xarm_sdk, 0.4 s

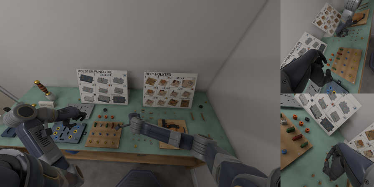R 446 78 70, 0 0 -100, 96 26 0, 1, tips 18 34 106, 18 57 108, 6 44 64, -10 42 58, -22 41 52. L 359 356 232, 0 0 -100, -78 63 0, 10, tips 17 -29 107, 18 -65 108, 6 -44 74, -10 -40 66, -22 -39 59. Base. Head 3 48. Camera 112 6 769, 67 3 -74, 5 -100 0
right.set_servo_cartesian([446.1, 77.7, 69.8, 179.7, -0.1, 105.3])
right.set_gripper_position(11)
right.move_thumb(17.7, 34.3, 106.1)
right.move_index(18.4, 56.7, 108.2)
right.move_middle(6.3, 44.4, 64.4)
right.move_ring(-9.7, 41.8, 57.6)
right.move_little(-21.8, 41.1, 52.0)
left.set_servo_cartesian([358.9, 356.4, 232.4, -179.9, 0.2, -128.9])
left.set_gripper_position(92)
left.move_thumb(17.3, -28.8, 106.5)
left.move_index(17.8, -64.8, 108.0)
left.move_middle(6.3, -43.5, 74.2)
left.move_ring(-10.1, -40.1, 66.0)
left.move_little(-21.6, -39.2, 59.2)
base.move(0.0, 0.0, 0.0)
head.move(3.0, 48.0)

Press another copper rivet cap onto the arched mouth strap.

right.set_servo_cartesian([449.5, -23.2, 68.9, 180.0, 0.2, 102.9])
right.set_gripper_position(0)
right.move_thumb(17.8, 37.3, 104.6)
right.move_index(19.4, 52.7, 105.2)
right.move_middle(6.3, 44.5, 64.4)
right.move_ring(-9.8, 42.3, 57.5)
right.move_little(-21.3, 40.7, 52.0)
left.set_servo_cartesian([358.7, 356.1, 232.6, -179.9, 0.2, -128.9])
left.set_gripper_position(93)
left.move_thumb(17.3, -28.7, 106.5)
left.move_index(17.8, -64.7, 107.9)
left.move_middle(6.3, -43.7, 73.6)
left.move_ring(-10.4, -40.5, 65.4)
left.move_little(-21.2, -38.8, 58.9)
head.move(3.1, 48.0)
